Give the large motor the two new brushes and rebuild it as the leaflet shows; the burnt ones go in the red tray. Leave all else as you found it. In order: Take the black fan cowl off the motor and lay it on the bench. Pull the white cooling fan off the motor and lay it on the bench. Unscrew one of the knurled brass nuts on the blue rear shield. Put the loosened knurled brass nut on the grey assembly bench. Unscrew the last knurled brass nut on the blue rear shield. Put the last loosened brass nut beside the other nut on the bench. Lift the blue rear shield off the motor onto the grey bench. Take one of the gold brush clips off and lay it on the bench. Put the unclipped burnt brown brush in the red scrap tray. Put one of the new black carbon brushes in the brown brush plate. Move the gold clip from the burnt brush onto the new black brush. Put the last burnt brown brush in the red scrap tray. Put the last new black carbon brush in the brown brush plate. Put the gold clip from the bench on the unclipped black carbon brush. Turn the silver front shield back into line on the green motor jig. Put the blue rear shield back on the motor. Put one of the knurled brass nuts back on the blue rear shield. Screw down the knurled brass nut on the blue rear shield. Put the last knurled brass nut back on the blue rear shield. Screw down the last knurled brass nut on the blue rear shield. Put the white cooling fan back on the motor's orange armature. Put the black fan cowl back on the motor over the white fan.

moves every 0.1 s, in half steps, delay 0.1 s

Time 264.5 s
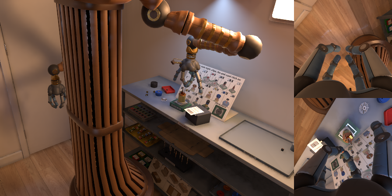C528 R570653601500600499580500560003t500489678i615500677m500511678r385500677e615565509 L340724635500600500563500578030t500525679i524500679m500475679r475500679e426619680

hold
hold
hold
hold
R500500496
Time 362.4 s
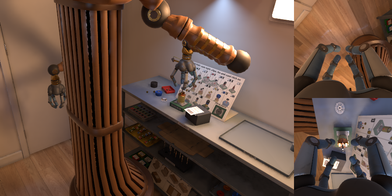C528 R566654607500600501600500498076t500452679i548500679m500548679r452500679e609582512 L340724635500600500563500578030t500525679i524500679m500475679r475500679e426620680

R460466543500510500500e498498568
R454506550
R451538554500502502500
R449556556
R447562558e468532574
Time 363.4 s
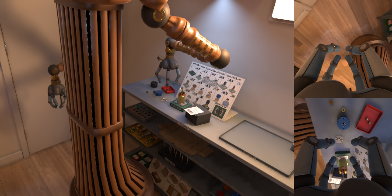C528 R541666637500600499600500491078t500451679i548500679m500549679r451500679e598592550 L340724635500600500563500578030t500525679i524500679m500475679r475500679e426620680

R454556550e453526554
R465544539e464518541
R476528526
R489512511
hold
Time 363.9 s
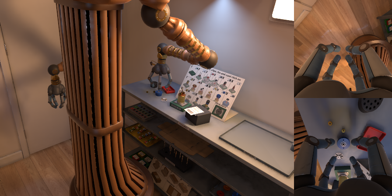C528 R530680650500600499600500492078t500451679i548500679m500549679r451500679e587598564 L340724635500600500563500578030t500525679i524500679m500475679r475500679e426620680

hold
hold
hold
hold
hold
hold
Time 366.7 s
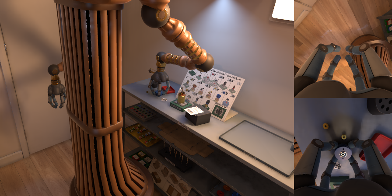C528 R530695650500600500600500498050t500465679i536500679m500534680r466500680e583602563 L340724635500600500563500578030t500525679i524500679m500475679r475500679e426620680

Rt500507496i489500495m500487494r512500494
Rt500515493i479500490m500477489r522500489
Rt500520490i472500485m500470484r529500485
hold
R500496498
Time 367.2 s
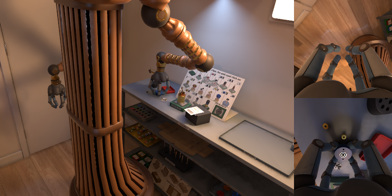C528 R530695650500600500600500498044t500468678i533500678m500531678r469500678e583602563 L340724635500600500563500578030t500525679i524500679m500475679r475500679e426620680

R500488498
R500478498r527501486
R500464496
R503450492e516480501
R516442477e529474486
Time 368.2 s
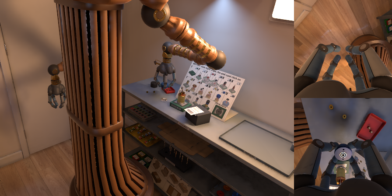C528 R540672638500600501600500498044t500468678i533500678m500531678r470500678e595594552 L340724635500600500563500578030t500525679i524500679m500475679r475500679e426620680

R552436436e540466437
R554440434e538466433
R558446433e534466427
R560456429e531468420
R560468429e525470418
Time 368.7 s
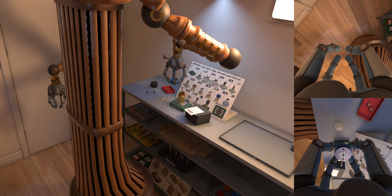C528 R554656621500600501600500498044t500468678i533500678m500531678r470500678e606586532 L340724635500600500563500578030t500525679i524500679m500475679r475500679e426620680

R556480433498498502500e517474421
R545488446
R529496462498498500500
R514500479
hold
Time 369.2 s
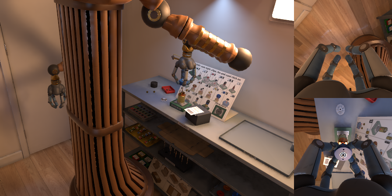C528 R566652606500600501600500500044t500468678i533500678m500531678r470500678e610580512 L340724635500600500563500578030t500525679i524500679m500475679r475500679e426620680

hold
hold
R500498498
hold
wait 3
R500512496500496500500m499472485r526501487
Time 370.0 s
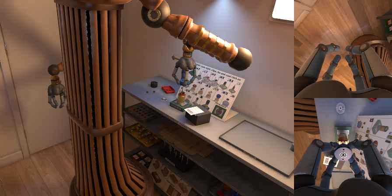C528 R566652606500600500600500500044t500468678i533500678m500531678r470500678e610580512 L340724635500600500563500578030t500525679i524500679m500475679r475500679e426620680

R500526496500492500500
R500530496500494500500
R500526496500496500500
R500514496
R500504498
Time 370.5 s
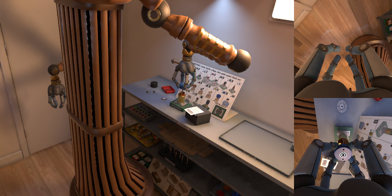C528 R567659606500600500600500504044t500468678i532501678m500531678r469500678e609582511 L340724635500600500563500578030t500525679i524500679m500475679r475500679e426620680

hold
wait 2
R498502496
R498506496e502498500
R500508498
R500508498
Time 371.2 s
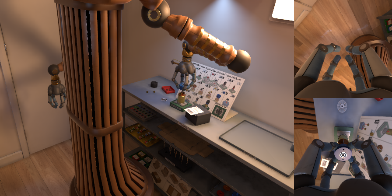C528 R566660606500600500600500504044t500468678i532501678m500531678r469500678e609582511 L340724635500600500563500578030t500525679i524500679m500475679r475500679e426620680

R498510498
R500510498
R500508498
R498506498
R498508498
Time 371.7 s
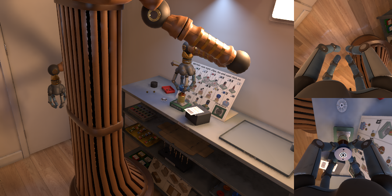C528 R567663606500600500600500504044t500468678i532501678m500531678r469500678e609583511 L340724635500600500563500578030t500525679i524500679m500475679r475500679e426620680

R500508498
R500508496
R500508496
R500510498
R500510498
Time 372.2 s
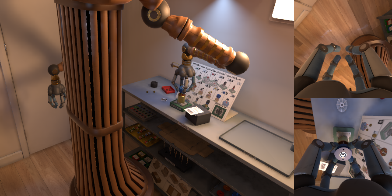C528 R566666606500600500600500504044t500468678i533500678m500531678r469500678e608585511 L340724635500600500563500578030t500525679i524500679m500475679r475500679e426620680

R500510498
R500508498
R500508496
R500508496
hold
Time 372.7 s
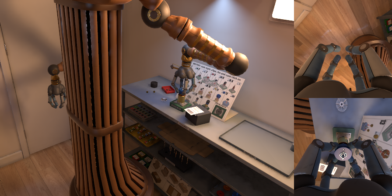C528 R567668606500600500600500504044t500468678i533500678m500531678r469500678e607586511 L340724635500600500563500578030t500525679i524500679m500475679r475500679e426620680

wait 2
Rt500509496i486500494m500485493r514501494
Rt500501500i499500500m500499500r501500500
Rt500499500i501500500m500501500r499500500
Rt500499500i501500500m500501500r499500500
Rt500499499i501500499m500501499r498500499
Rt500498499i502500499m500502499r498500499
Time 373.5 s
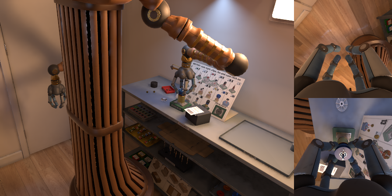C528 R567669606500600500600500504049t500465679i535500678m500534679r467500679e607586511 L340724635500600500563500578030t500525679i524500679m500475679r475500679e426620680

R498500498t500491500i509500500m500511500r489500500
Rt500485500i515500500m500515500r485500500
Rt500489501i512500501r488500501
R500498498i506500501
Ri501500501
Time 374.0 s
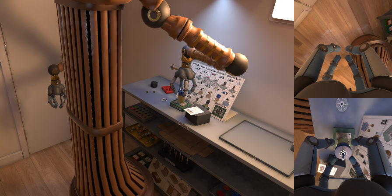C528 R566669606500600500600500504077t500451679i549500678m500548678r453500679e607586511 L340724635500600500563500578030t500525679i524500679m500475679r475500679e426620680

hold
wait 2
R498480498e508486501
R498460498e512478503
R500440498m500500501e514474503
R500430498e514472503
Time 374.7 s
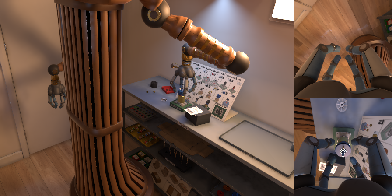C528 R566665606500600500600500504079t500451679i549500679m500549678r452500679e608584511 L340724635500600500563500578030t500525679i524500679m500475679r475500679e426620680

R500438498e512474505
R498456498e510480505
R500476498500500500500
hold
hold
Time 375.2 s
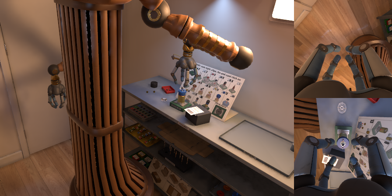C528 R567651606500600500600500504079t500451679i549500679m500549679r452500679e611578512 L340724635500600500563500578030t500525679i524500679m500475679r475500679e426620680

hold
Rt500497501i505500501m500503501r494500501
Rt500483505i520500504m500517504r477500504
Rt500465505i554500501m500539504r445500502
Rt500453500i581500484m500546500r420500484
Rt500459495i571500475m500542495r437500481
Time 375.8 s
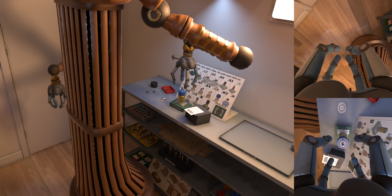C528 R567651606500600500600500504116t500432684i573500684m500567684r426500684e611578512 L340724635500600500563500578030t500525679i524500679m500475679r475500679e426620680

hold
Rt500489497i518500487r484500489
Ri507500495r488500491
hold
Rt500501500
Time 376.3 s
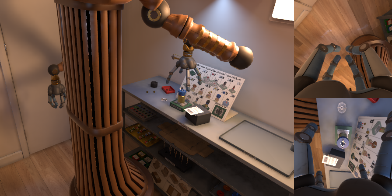C528 R567651606500600500600500504196t500390679i646500658m500609679r359500662e611578512 L340724635500600500563500578030t500525679i524500679m500475679r475500679e426620680

R492500503500496500500t500509500m500494500
R479502514500490500500t500513500m500489500
R461506529500482500500t500511500m500488500
R444508541500474500500t500508500m500489500
R431510552500470500500t500505500m500489500e492502590
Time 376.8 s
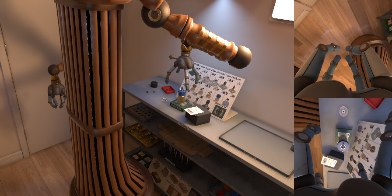C528 R562652610500600500599500512177t500402679i646500658m500598679r354500658e611579518 L340724635500600500563500578030t500525679i524500679m500475679r475500679e426620680

R425510556502468500500t500505500m500489500e488500597
R423510558502466500500t500506500m500489500e480504599
R423512558502464500500t500507500m500489500e474504598
R425516558502464500500t500508500m500489500e470502596
R429522560502466500500t500508500m500489500e464506591
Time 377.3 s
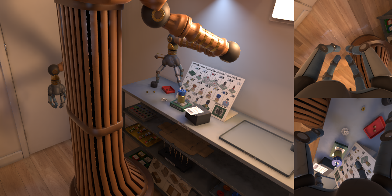C528 R542655626500600499591500542150t500412679i646500658m500581679r354500658e606580544 L340724635500600500563500578030t500525679i524500679m500475679r475500679e426620680

R434530563502468500500t500508500m500488500e459510585
R442540563502468502500t500508500m500488500e457510579
R453552562502470502500t500508500m500488500e456514568
R463564559502474500500t500508500m500488500e455518558
R473570556504478500500t500509500m500488500e456522546
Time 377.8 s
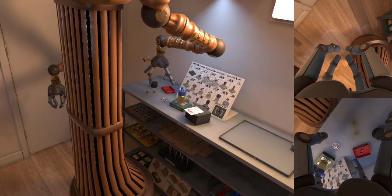C528 R525666644500600499573501568119t500425679i646500658m500564679r354500658e595582568 L340724635500600500563500578030t500525679i524500679m500475679r475500679e426620680

R484570549504482500500t500511500m500487500e459522537
R495560538502488500500t500512500m500487500e468520525
R500546526502492500500t500512500m500487500e477518514
R503528514t500513500m500487500e490510505
Rt500513500m500487500
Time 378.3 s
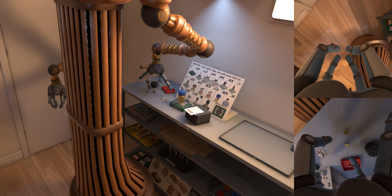C528 R521683657500600499561501579083t500442679i646500658m500544679r354500658e585587579 L340724635500600500563500578030t500525679i524500679m500475679r475500679e426620680

Rt500513499m500487499
R500498498502500500500t500513499m500494499
Rt500513500m500494500
Rt500511500m500495500
Rt500512500m500495500
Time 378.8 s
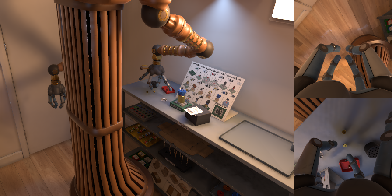C528 R521684658500600500561500579047t500464679i646500658m500530679r354500658e584587579 L340724635500600500563500578030t500525679i524500679m500475679r475500679e426620680

Rt500504498i499500501m500492497r501500501
Rt500501500i500500499m500499500r500501500
Rt500502499m500498499
Rt500509497i498500502m500489495r504500503
Rt500501501i503500497m500501501r499500500
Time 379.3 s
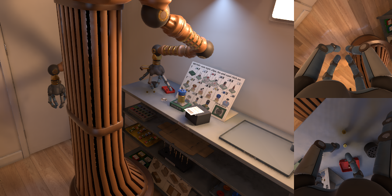C528 R521684658500600500561500579031t500473678i643500660m500523678r355500658e584587579 L340724635500600500563500578030t500525679i524500679m500475679r475500679e426620680

Rt500499500i504500496m500499500r499500499
Rt500497502i505500496m500507503r497500498
Rt500500501
hold
Ri501500499
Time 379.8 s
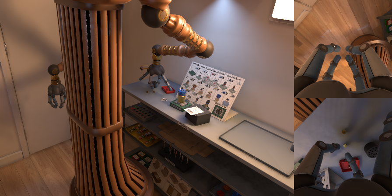C528 R521684658500600500561500579029t500475679i645500659m500523678r353500657e584587579 L340724635500600500563500578030t500525679i524500679m500475679r475500679e426620680

hold
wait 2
R500512502
R499526506
R497536506
R500538504
